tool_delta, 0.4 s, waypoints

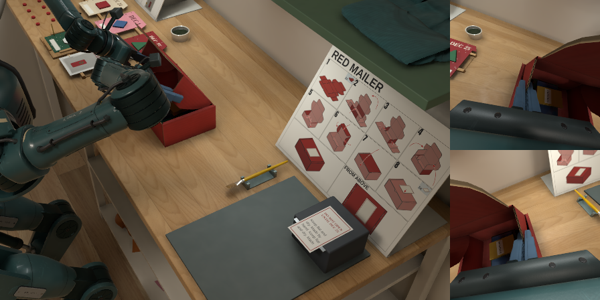R -120 826 1078, 70 61 37, 43 7 -90, 2. L -217 826 1247, 67 62 41, 57 -6 -82, 2. Base. Camera 965, 0 68 73, 100 0 0

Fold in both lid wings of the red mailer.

R482502505502517502498 L482496506498518497498 B500500500
